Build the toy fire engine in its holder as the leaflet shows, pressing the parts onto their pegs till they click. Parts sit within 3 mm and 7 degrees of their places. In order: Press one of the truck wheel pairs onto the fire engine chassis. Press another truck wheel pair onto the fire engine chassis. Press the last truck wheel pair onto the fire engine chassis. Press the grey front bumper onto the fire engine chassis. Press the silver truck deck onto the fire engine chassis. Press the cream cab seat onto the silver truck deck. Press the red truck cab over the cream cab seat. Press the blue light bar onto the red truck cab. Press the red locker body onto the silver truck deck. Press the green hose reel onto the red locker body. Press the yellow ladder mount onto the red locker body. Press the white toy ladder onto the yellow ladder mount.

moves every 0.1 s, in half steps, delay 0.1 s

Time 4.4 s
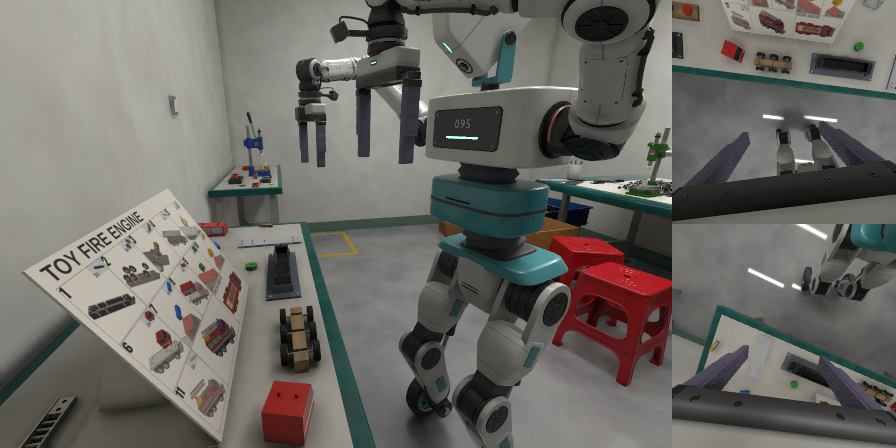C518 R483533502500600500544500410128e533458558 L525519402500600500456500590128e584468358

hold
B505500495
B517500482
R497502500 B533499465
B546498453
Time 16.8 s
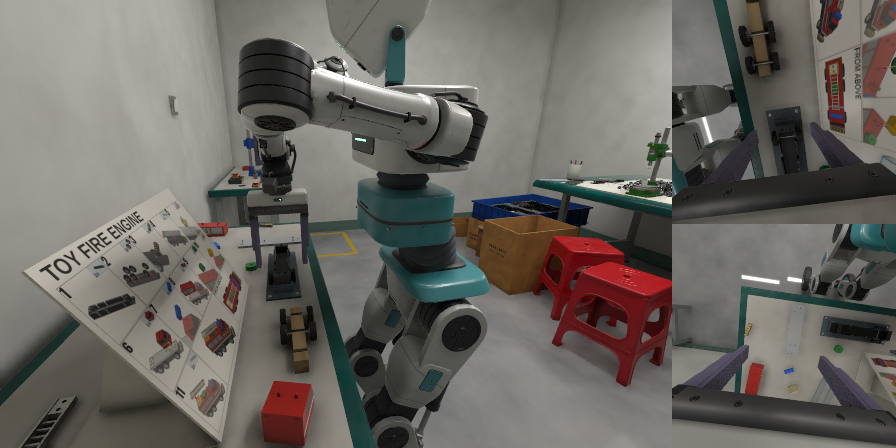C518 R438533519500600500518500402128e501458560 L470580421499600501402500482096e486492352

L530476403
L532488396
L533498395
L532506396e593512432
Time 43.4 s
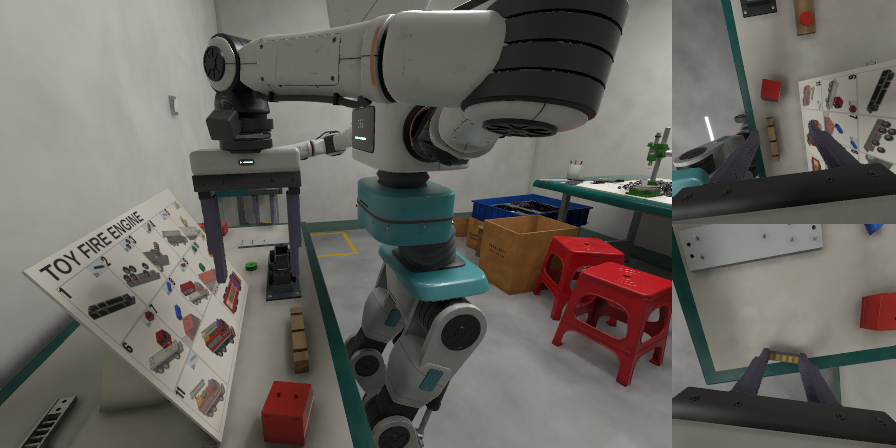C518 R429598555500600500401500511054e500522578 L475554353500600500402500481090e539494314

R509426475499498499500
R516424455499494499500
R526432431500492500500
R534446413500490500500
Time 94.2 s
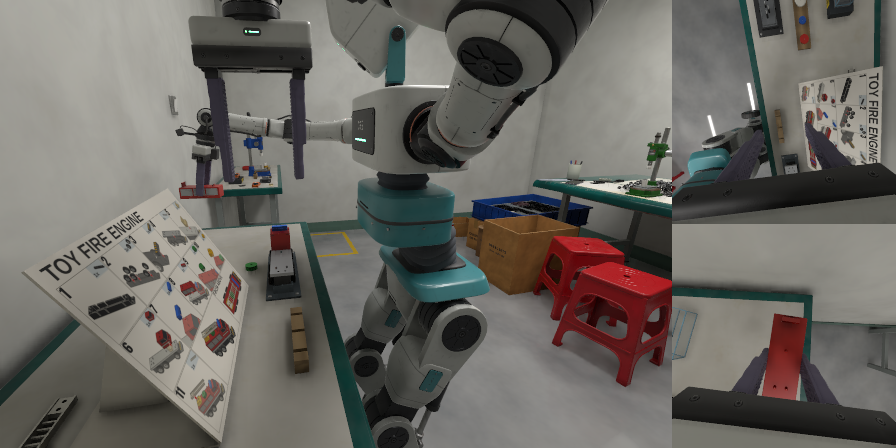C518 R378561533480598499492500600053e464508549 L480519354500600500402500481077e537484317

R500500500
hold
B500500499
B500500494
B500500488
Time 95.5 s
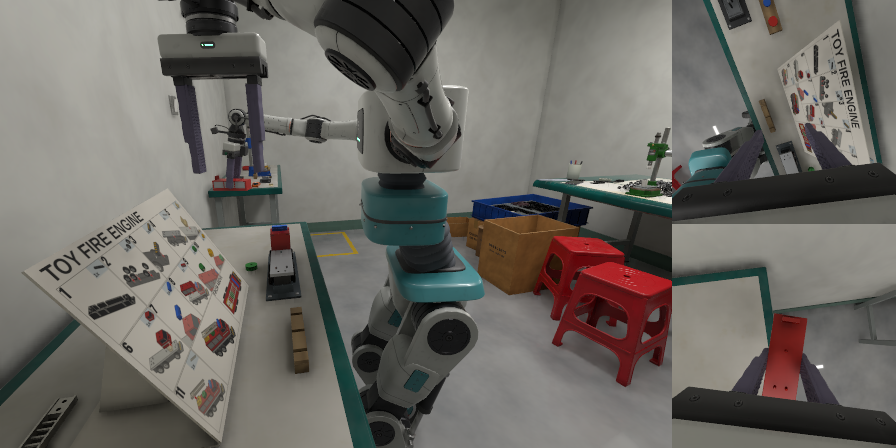C518 R399561568480598503512500599053e484508564 L462519371500600500400500501077e513484323

B500500438
L499498501 B500500434
R501498501500502500500 B500500431
L501500501 B500500428
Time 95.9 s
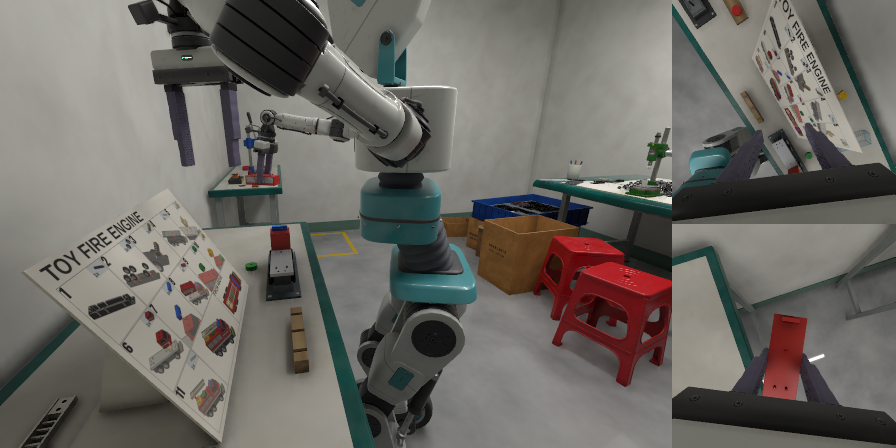C518 R429561599481598507535500594053e514508577 L446519394501600500403501524077e482484337

B500500424
B500500422
B500500420
B500500419
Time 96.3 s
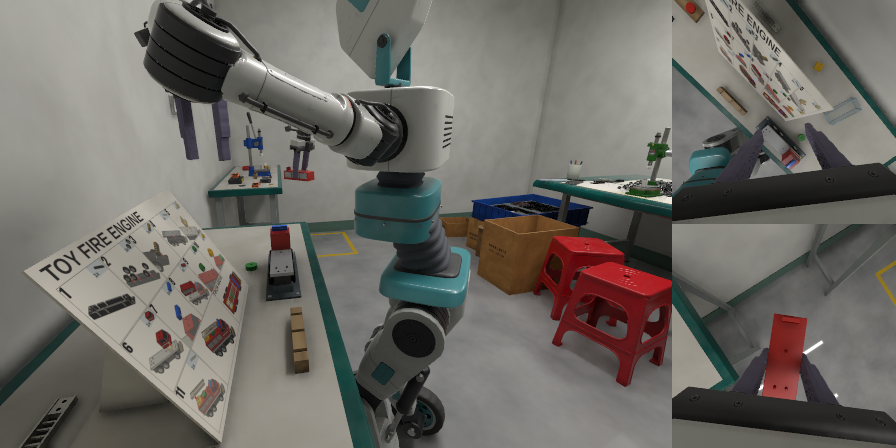C518 R463561622483598511554500584053e537508583 L436519418501600500410501544077e463484351

B500500418
B500500417
B500500417
B500500418
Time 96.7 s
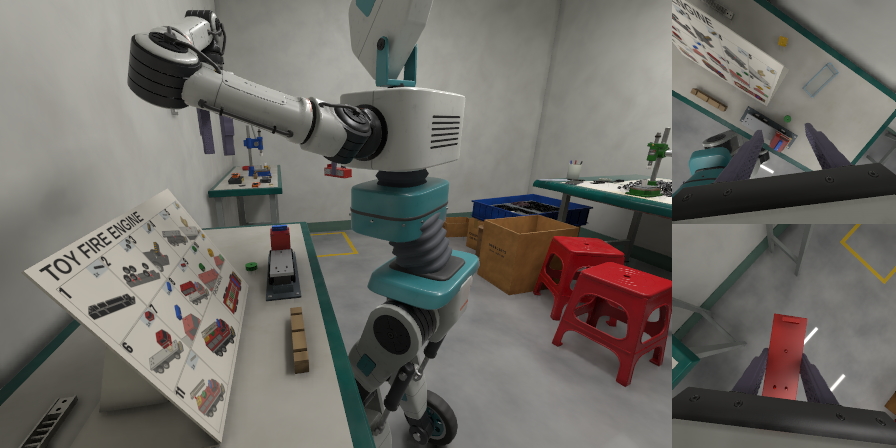C518 R510561640486598515573500568053e571508583 L432519449500600500424501565077e441484378

L500500500 B500500419
B500500420
B500500422
B500500424
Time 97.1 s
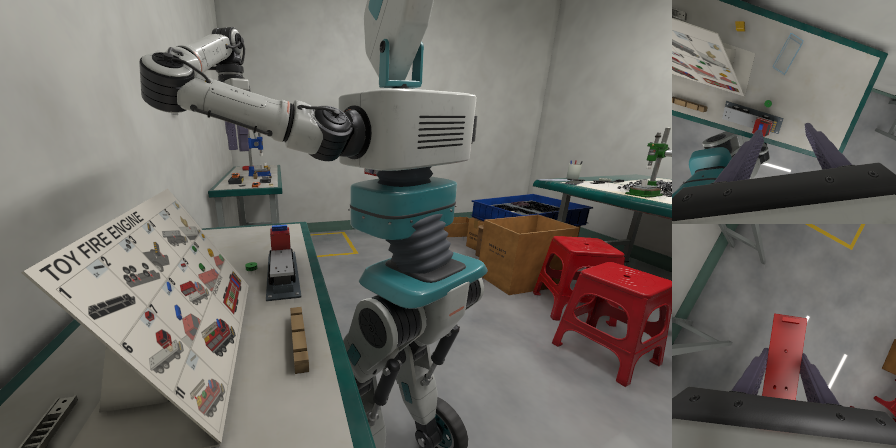C518 R558561645491598518588500547053e604508574 L435519479500600499443501582077e426484408

B500500427
B500500430
B500500434
B500500438
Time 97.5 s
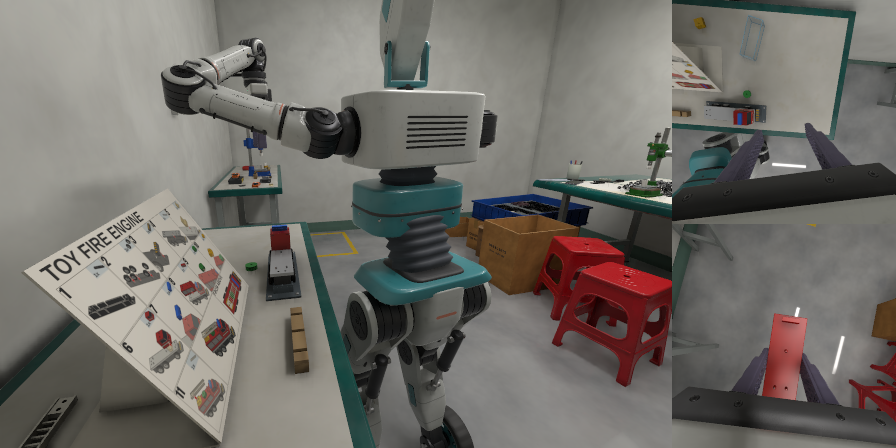C518 R606561638495598520597500524053e636508555 L446519508500600499465501594077e419484446

B500500443
L499500499 B500500448
R497500500 B500500453
B500500458
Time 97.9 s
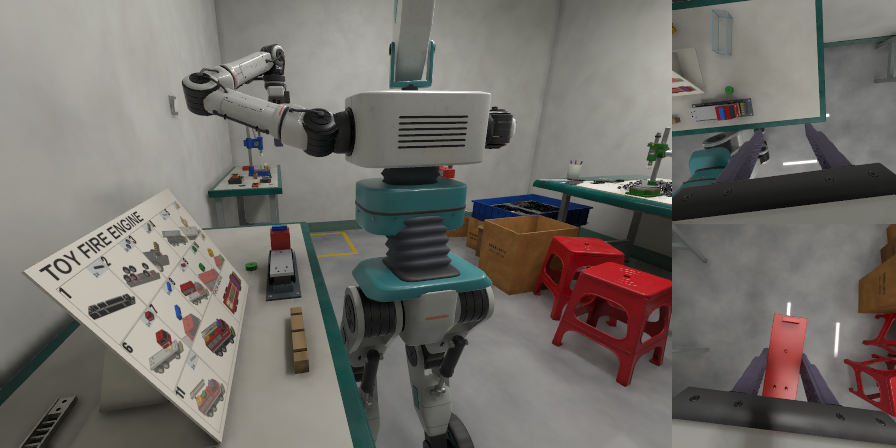C518 R633561628498598520600500509053e649508544 L455519523500600499479501598077e419484463

B500500463
B500500469
B500500475
L499500499 B500500481
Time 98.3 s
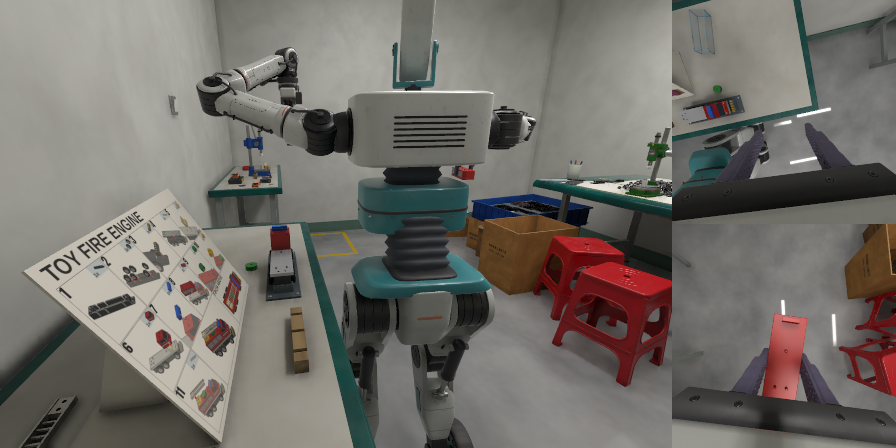C518 R652561618500598520600500499053e659508532 L464519533500600499490500599077e422484479

R499500501 B500500487
R497500503500498500500 L499500499
B497500499
B489500500
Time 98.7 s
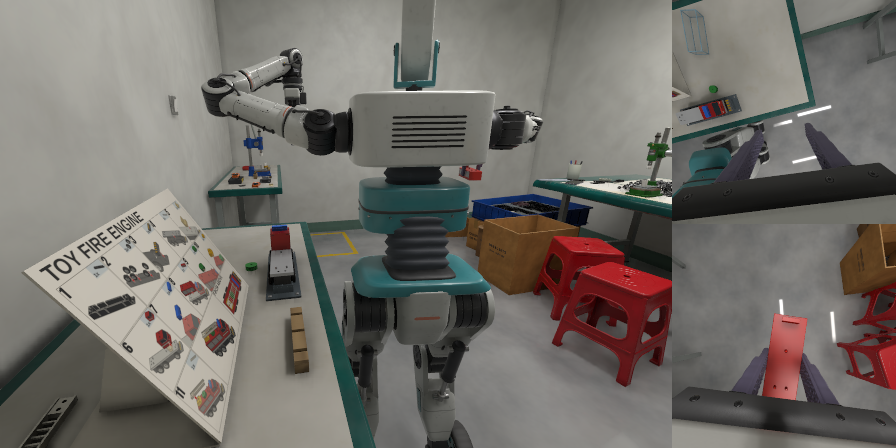C518 R657561615501598520600500496053e662508528 L466519536500600500493500600077e423484484

B479500500
B468500500
R500496497 B459500499
B451500499
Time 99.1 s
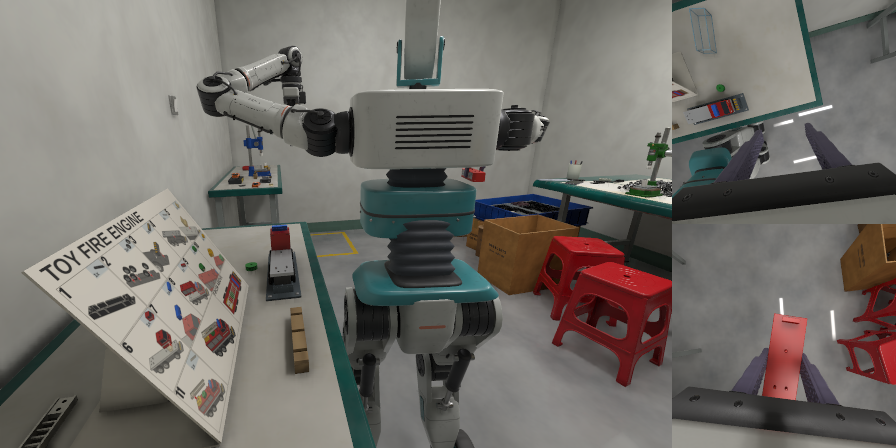C518 R657561605501598520600500496053e662508520 L467519525500600499493501600077e423484475

B445500499
B440500499
B437500499
B435500500
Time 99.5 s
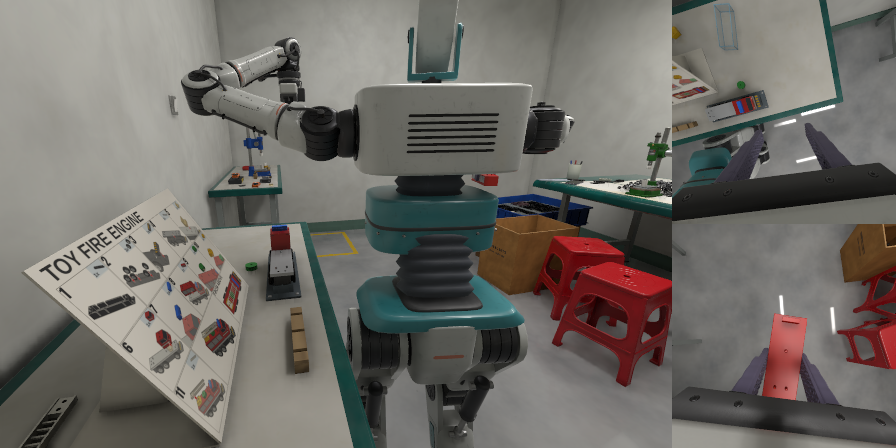C518 R659561579501598520600500496053e664508495 L469519500500600500493500600077e425484452

B435500500
B437500499
B441500499
B446500499
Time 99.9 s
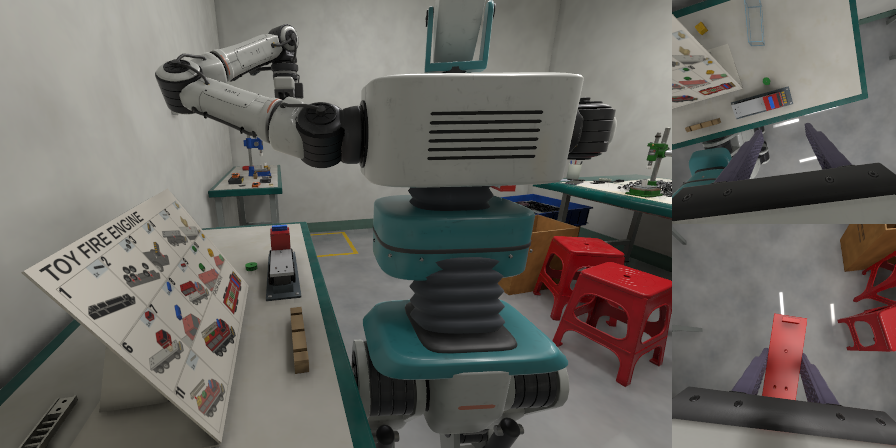C518 R661561550501598520600500496053e665508466 L470519471500600500494500600077e427484423

B452500500
B460500500
B470500500
B480500499
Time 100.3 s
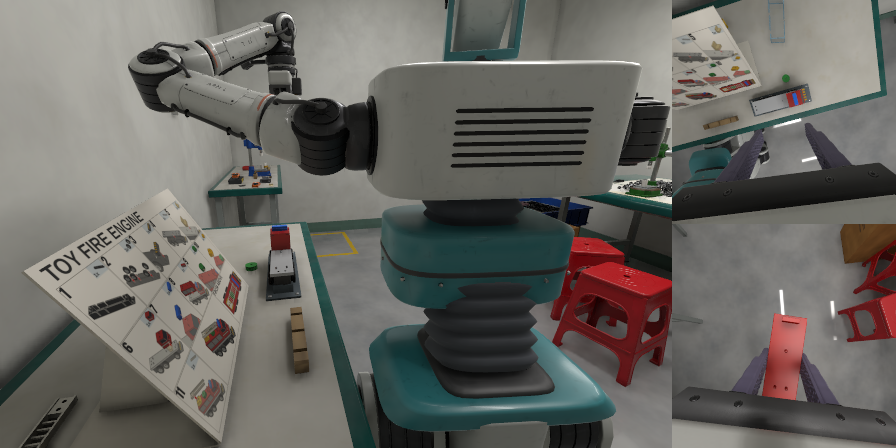C518 R662561530501598521600500496053e667508444 L471519451500600500494500600077e428484401

B490500500
B498500506
B501500521
R497500503 B500500538
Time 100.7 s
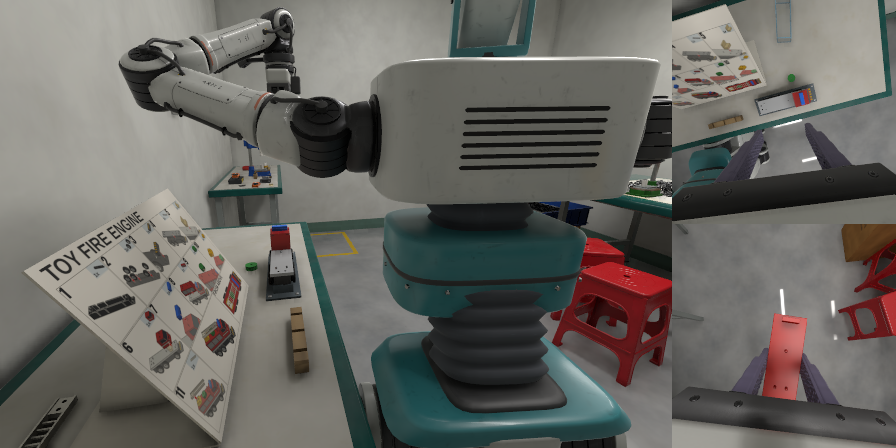C518 R661561527501598520600500497053e667508439 L471519447500600500492500600077e428484395

L497500497 B499500549
R496496498 B499500549
L499500499 B500500540
B500500523
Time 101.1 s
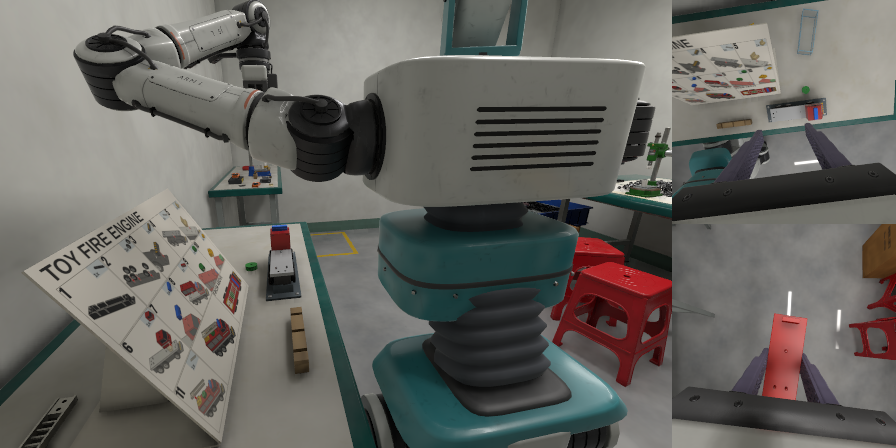C518 R633561541498598520599499512053e652508456 L458519432500600500477500597077e424484373

R503500500 L501500501
R506500500 L503498503 B500500500
R504500499 B500500502
B500500505
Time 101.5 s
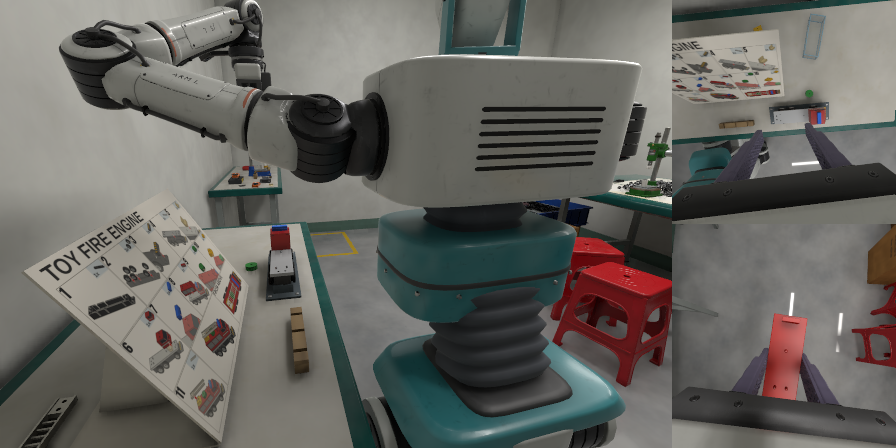C518 R631561542497598520599500514053e651508457 L458519430500600500476500597077e424484371

B500500506
B500500507
B500500508
B500500510
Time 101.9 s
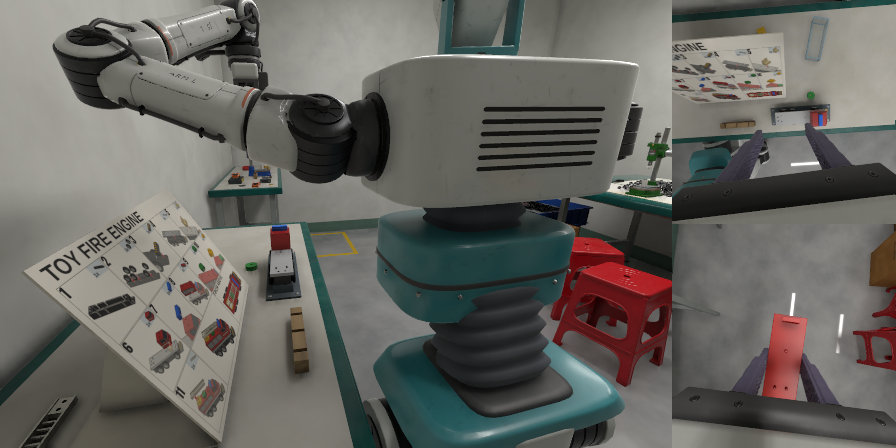C518 R628561543497598520599500516053e650508458 L456519429500600500474500597077e424484369

B500500511
B500500513
B500500514
B500500514
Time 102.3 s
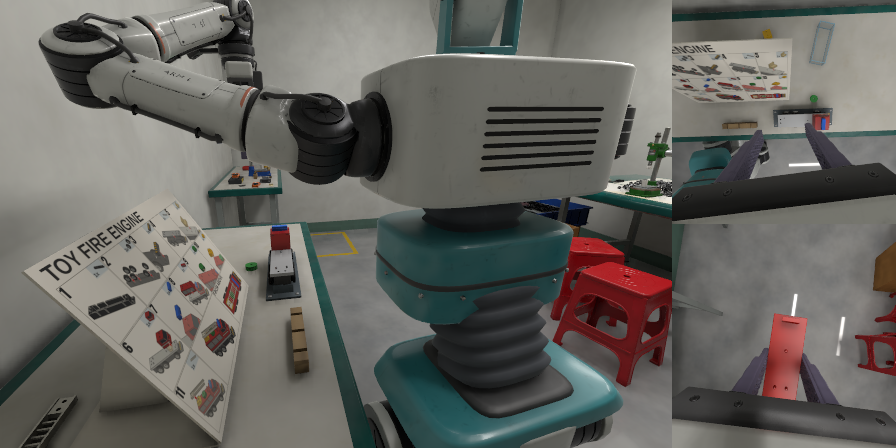C518 R621561546496598520598500519053e647508462 L454519425500600500470500595077e424484365

B500500514
B500500515
B500500517
B500500517
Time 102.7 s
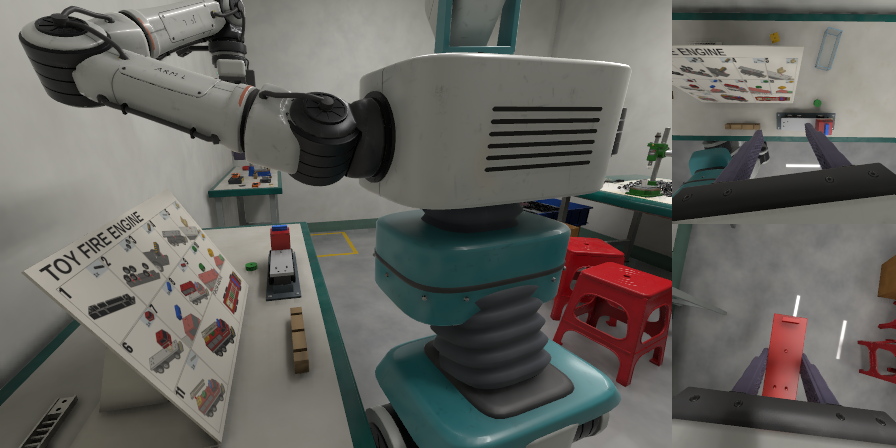C518 R611561549495598520597500525053e641508467 L451519419500600500465500594077e424484357

B500500517
B500500517
B500500517
B500500517
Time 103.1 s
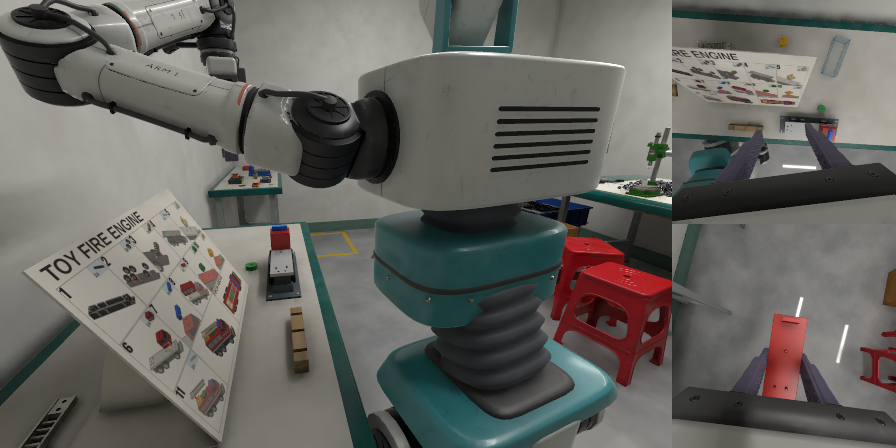C518 R602561551494598519596500529053e636508470 L448519414500600500461500592077e424484351

B500500517
B500500517
B500500516
B500500515
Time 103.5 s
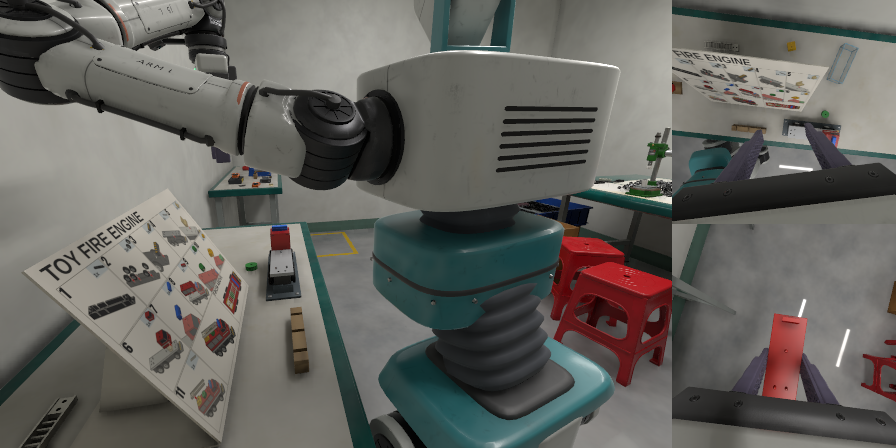C518 R592561553493598519594500534053e631508474 L446519408500600500456500590077e425484344

B500500515
B500500514
B500500513
B500500512
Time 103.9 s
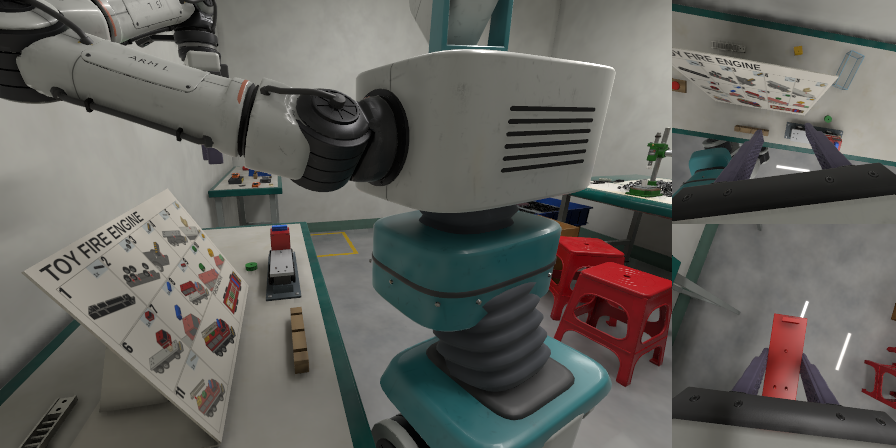C518 R584561554492598519592500538053e625508477 L444519403500600500452500588077e426484338

B500500511
B500500509
B500500508
B500500507
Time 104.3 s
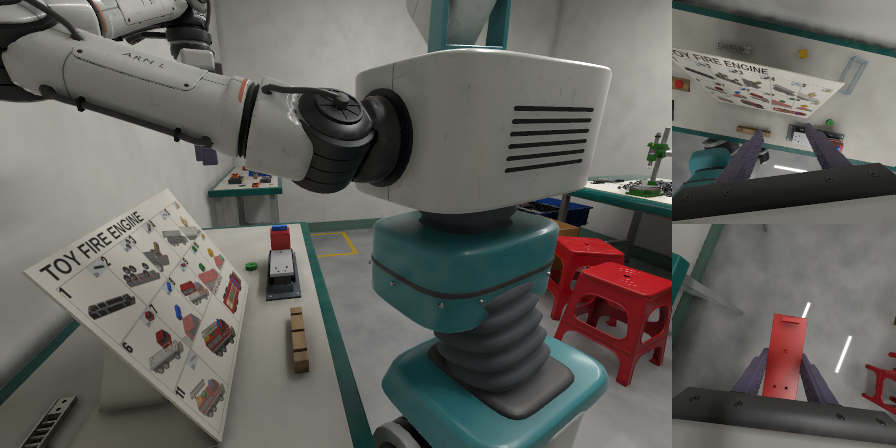C518 R577561555492598518591500542053e621508479 L442519399500600500449500586077e427484333

B500500506
B500500504
hold
B500500501
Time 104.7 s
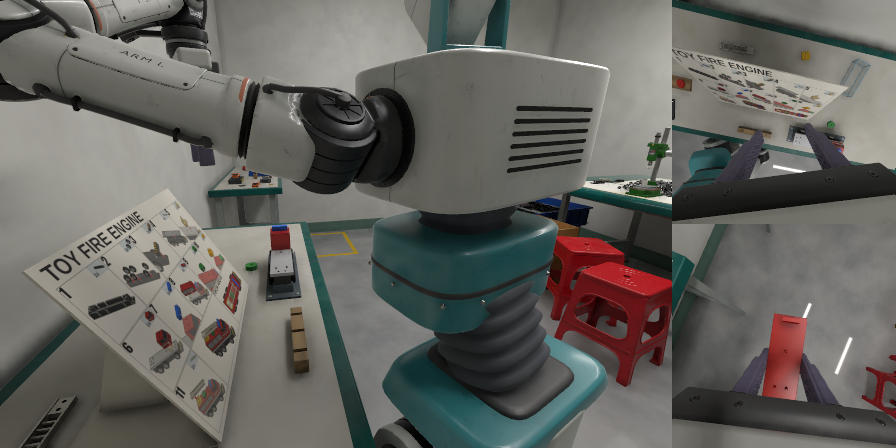C518 R574561555492598518590500543053e619508480 L442519397500600500448500585077e428484331

hold
hold
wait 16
B499500504
B495500517
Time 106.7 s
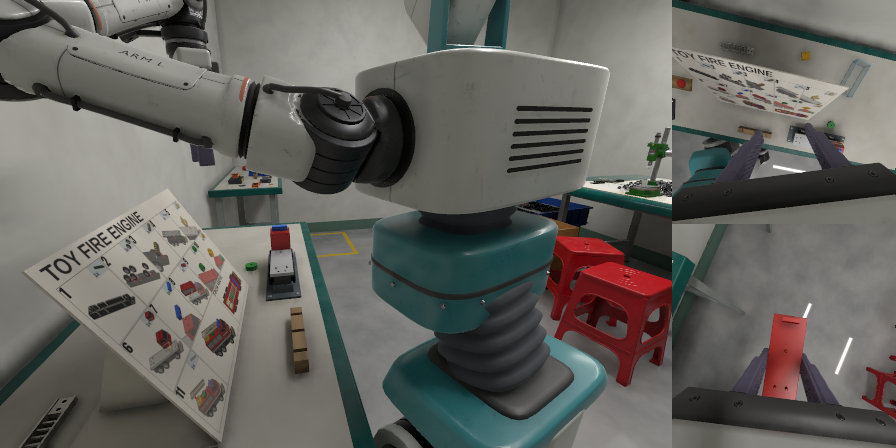C518 R574561555491598518590500543053e619508480 L442519397500600500448500585077e428484331

B489500535
R497496497 L499500496 B485499547
R496496498 B485499547
B488500537
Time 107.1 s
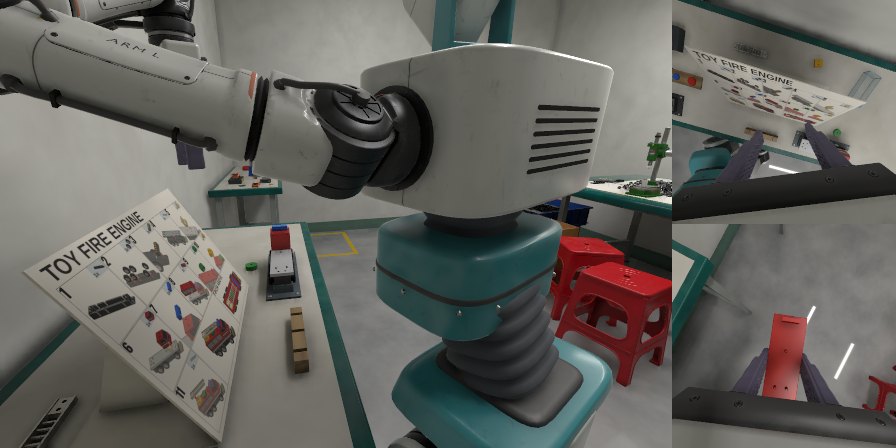C518 R555561552489598517585500553053e606508482 L441519379500600500439500579077e436484309

R501502501 B494500520
hold
R504502502 L501500504
hold
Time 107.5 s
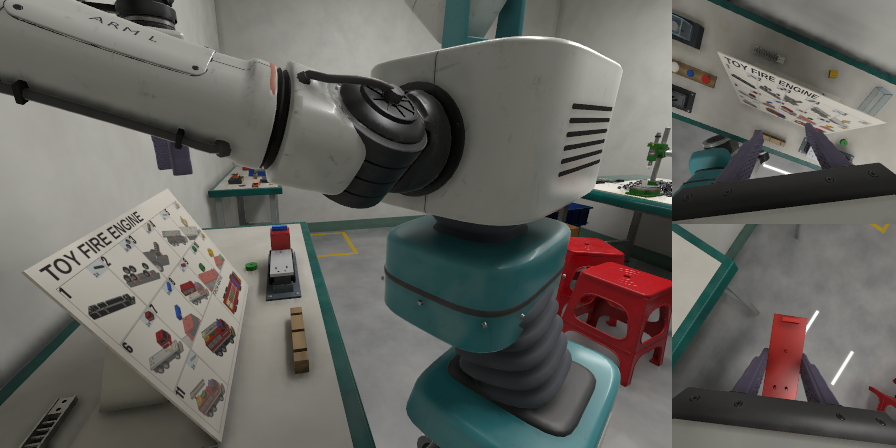C518 R546561549489598517582500557053e603508483 L442519371500600500434500576077e439484304

hold
hold
hold
R492500488
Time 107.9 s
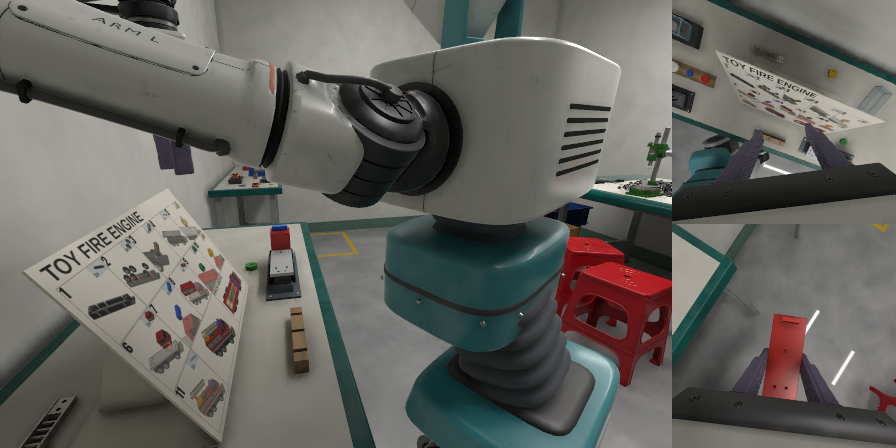C518 R547561549489598517582500557053e603508483 L442519372500600500435500576077e439484304

R481500474500502500500
R465500451500506500500
R450502432500508500500
R439502417500508500500
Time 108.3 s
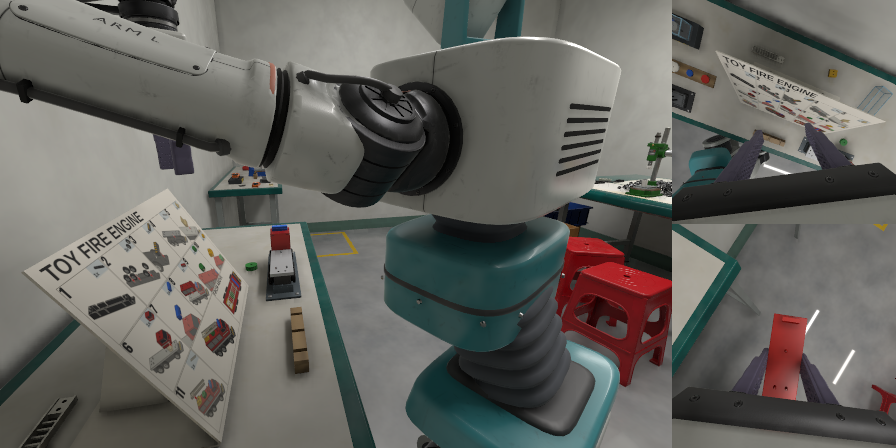C518 R541561541489598518584500554053e605509483 L442519372500600500435500576077e439484304

R433502409497508500500
R432502407497510500500
R432502407499510501500
R431502406499510501500
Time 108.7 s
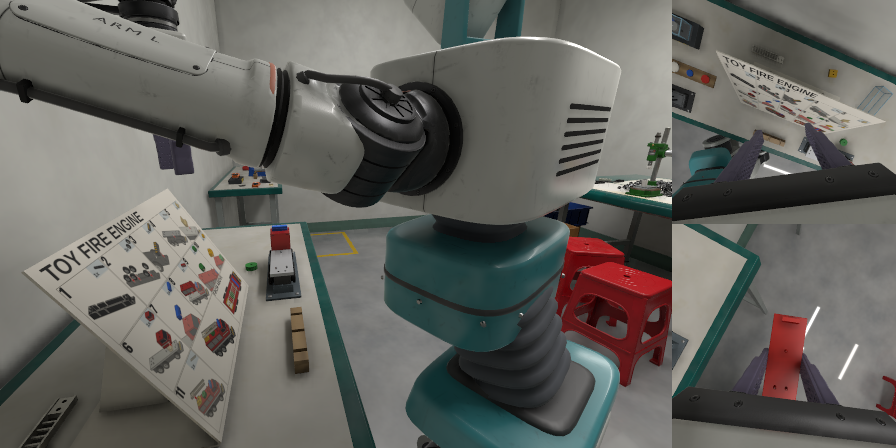C518 R528562524490598518587500549053e602510483 L442519372500600500435500576077e439484304

R432502405497510500500
R432502407499510499500
R432502407500510500500
R432500407499508501500
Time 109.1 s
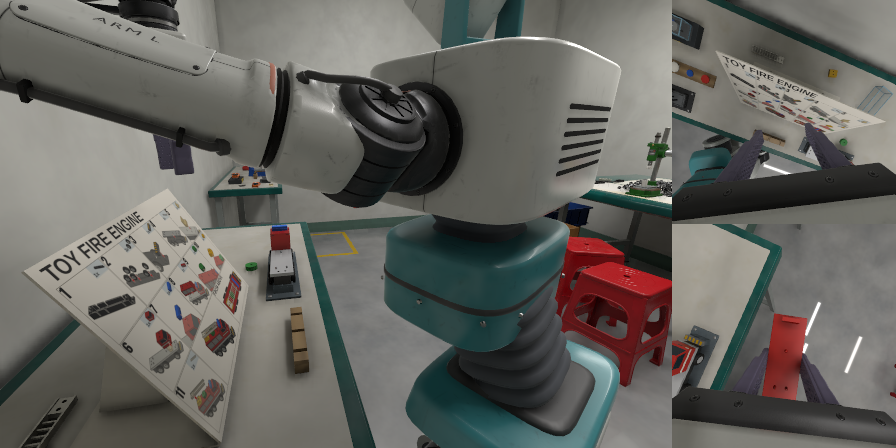C518 R513562503492598518591500542053e591511482 L442519372500600500435500576077e439484304

R432500407499508501500
R432502407500510500500
R432502407500510500500
R431502406499510501500
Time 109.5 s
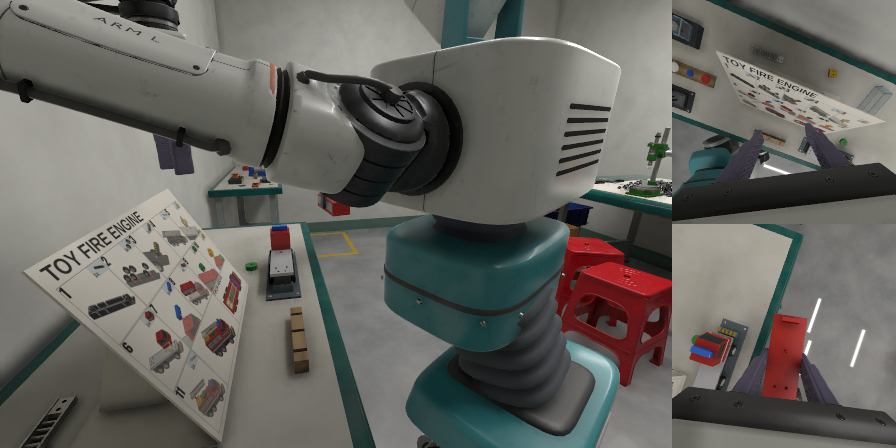C518 R496563480493598519594500535053e571512477 L442519372500600500435500576077e439484304

R432502407499510501500
R432502407500508500500
R431502409500508500500
R432504410501510501500
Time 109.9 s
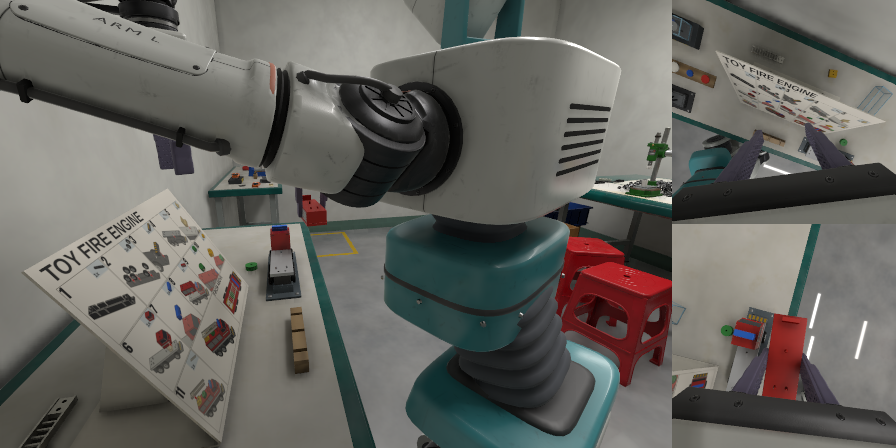C518 R483563461495598519596500529053e557511469 L442519372500600500435500576077e439484304

R438508413500510503500
R448524428499508501500
R462542448499506501500
R478556471500506503500
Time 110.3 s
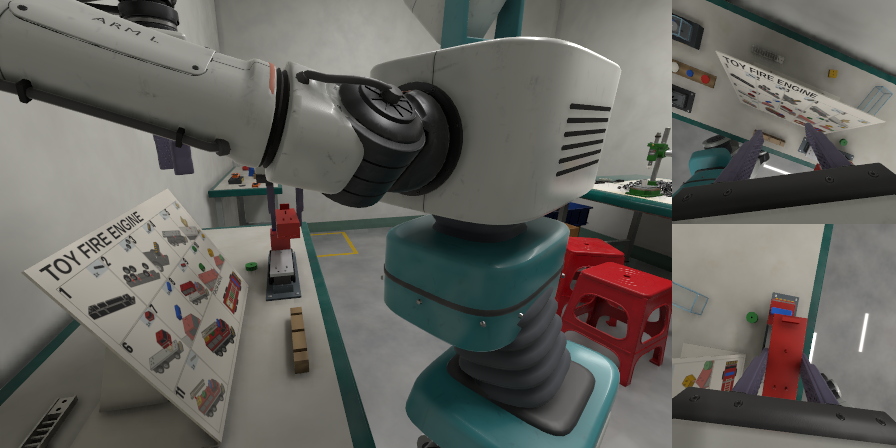C518 R469566443496598519598500521053e541511455 L442519372500600500435500576077e439484304

R492560488
R497546497
R499526499500500500500
R500510500
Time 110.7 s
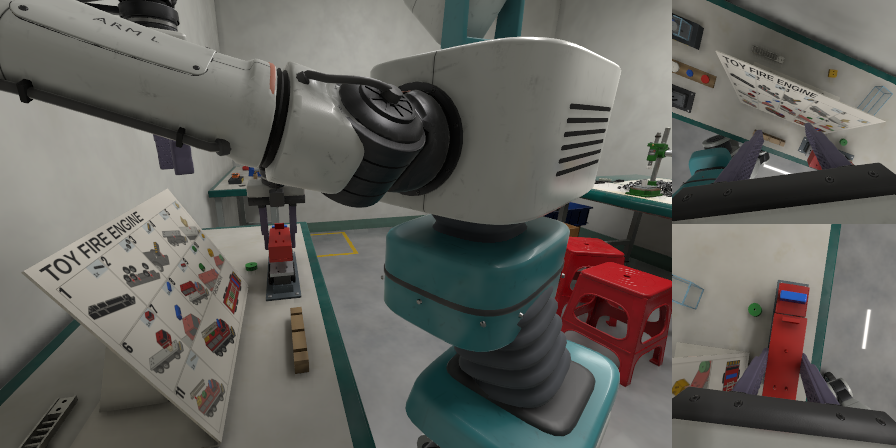C518 R466578439496598519598501519053e539517451 L442519372500600500435500576077e439484304

R500502500
hold
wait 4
R500504500
R500510500
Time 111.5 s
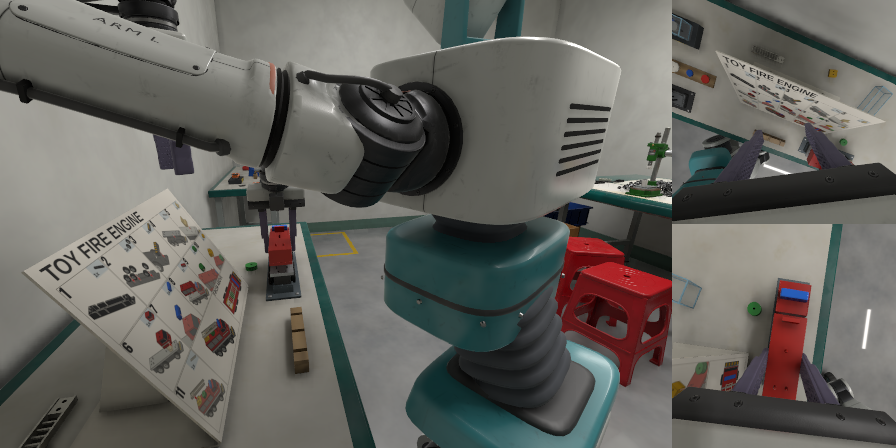C518 R466579439496598519598500519053e539517451 L442519372500600500435500576077e439484304

R501516501
R501518499
R501518499
R500518500
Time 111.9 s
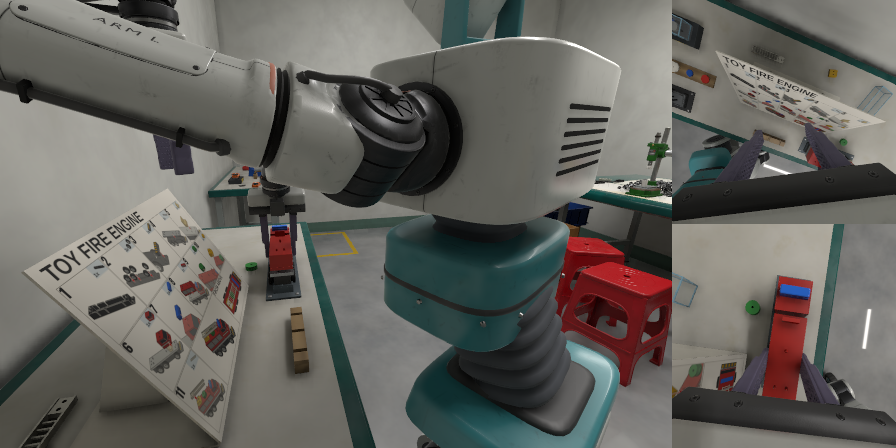C518 R466583439496598519598500518053e539519451 L442519372500600500435500576077e439484304

R500522500
R500528500499500499500
R500536500
R500540500
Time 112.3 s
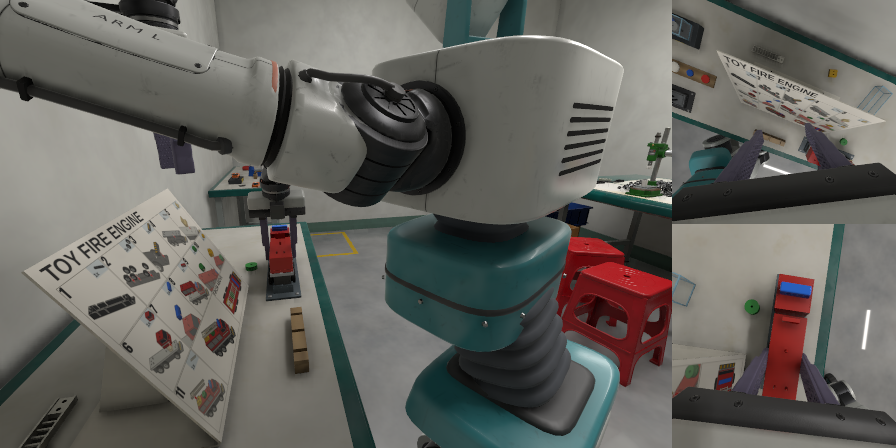C518 R466584439496598520598500518053e539520450 L443519371500600500435500576077e439484304

hold
R501538501
R501526501
R501514501
R500510500
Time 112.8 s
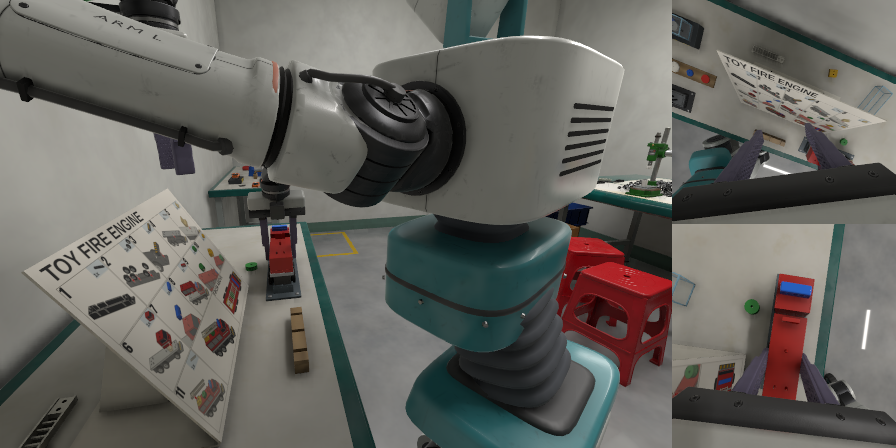C518 R466584439496598520598500518053e539520450 L442519371500600500435500576077e439484304

hold
hold
hold
R500506500499500499524 L497500503504500507487
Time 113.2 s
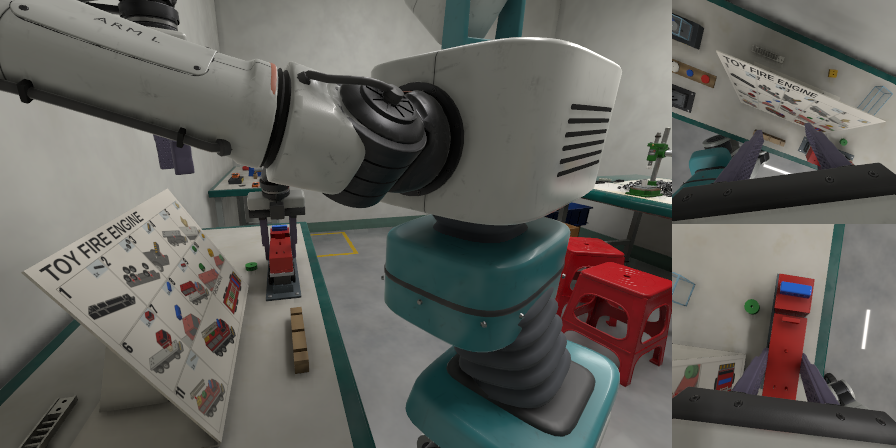C518 R466584439496598520598500518053e539520450 L442519372500600500435500576077e439484304

R500502500 L494502505509500516500
R500500500 L487502512519502526500
L481502523523504533500
L473506544519508532500
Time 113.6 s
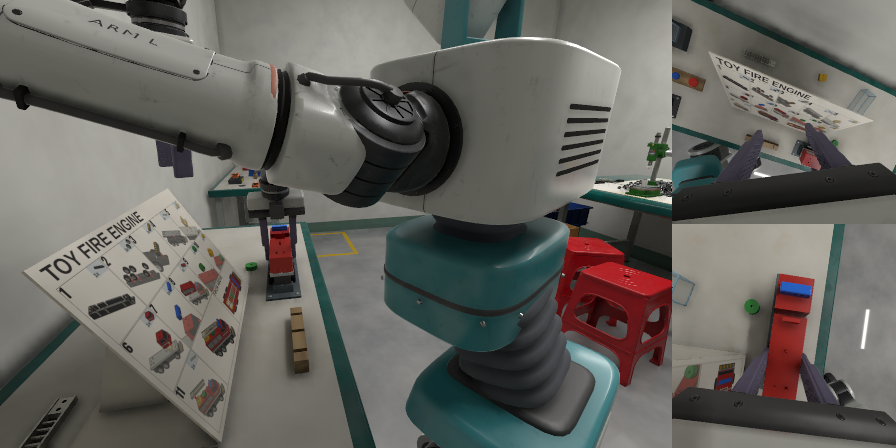C518 R466584438497598520598499518072e539520450 L440519374485598510437483575067e440486300

L465512568512514524500
R500492500 L458520589504518516500
R501480499 L453524602497522508500e487480567
R508460500499502501500 L453524607497524506500e491478578
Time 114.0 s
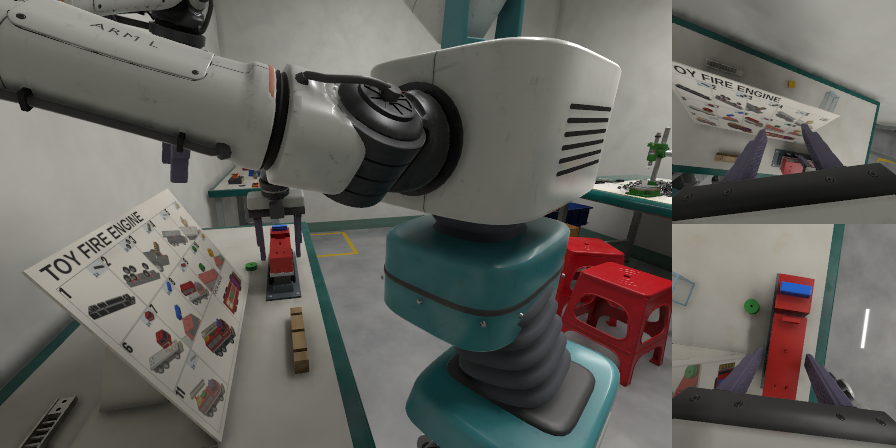C518 R466583438497598519598499518077e539519450 L433522387471594519448468579064e438485306

R518446502499506501500 L460522609497522506500e492484582
R541446511497510500500 L478518611498522507500e497486588
R566452523496516498500e545474554 L499514610498524507500
R591464538496522498500e564466568 L525508611498524507500
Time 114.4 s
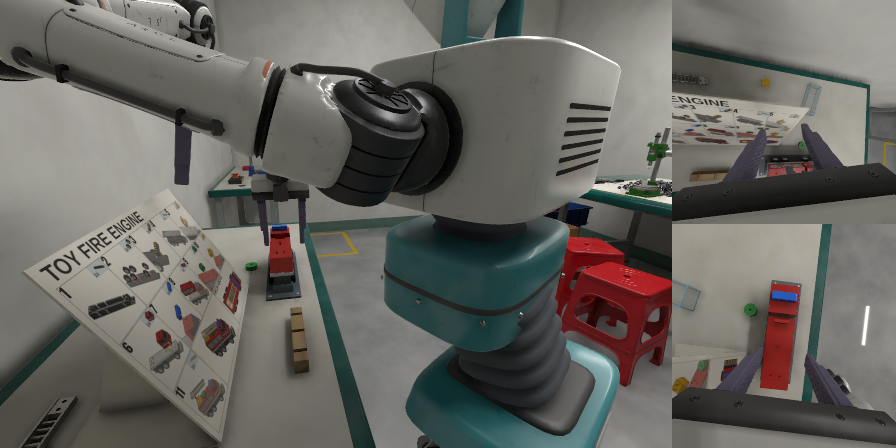C518 R471573439497598519599500514077e542515455 L425526411471593521464469588064e436480324

R607476547493528498500e585464576 L542502612500524506500
R614482552492530500500e600460574 L550500612500524506500e513492548
R614482552493530498500e606466563 L552500611500524506500e531494597
R616482550492530497500e609484551 L550506606497522506500e538502599
